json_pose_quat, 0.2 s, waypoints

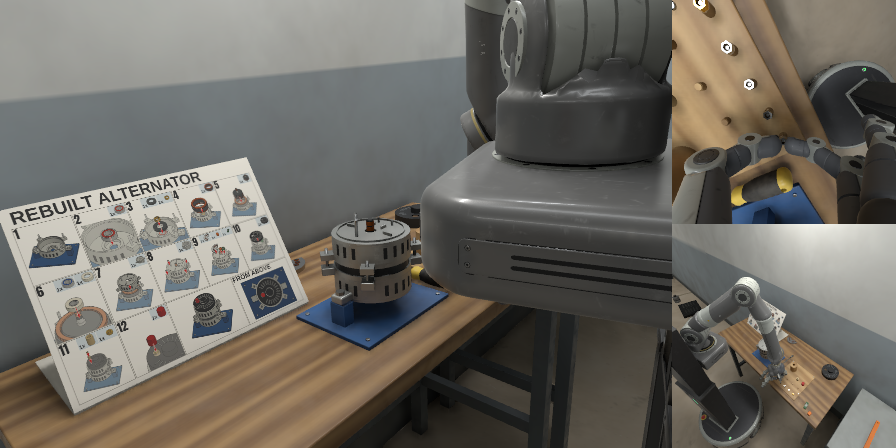R 228 -394 15, 0 0 -100, -70 71 0, 3, tips 0 -15 158, 30 106 171, 0 11 160, -30 107 170. Base. Camera 21 530 433, 47 -82 -31, -88 -48 -7
{"arm": {"position": [0.228, -0.394, 0.015], "rotation": [0.000, 0.380, -0.925, -0.002], "gripper": 0.003, "thumb": [0.000, -0.015, 0.158], "index": [0.030, 0.106, 0.171], "middle": [0.000, 0.011, 0.160], "ring": [-0.030, 0.107, 0.170]}, "base": [0.000, 0.000, 0.000]}

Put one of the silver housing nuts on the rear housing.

{"arm": {"position": [0.229, -0.393, 0.022], "gripper": 0.000, "thumb": [0.000, -0.011, 0.156], "index": [0.030, 0.099, 0.175], "middle": [0.000, 0.005, 0.157], "ring": [-0.030, 0.099, 0.175]}}
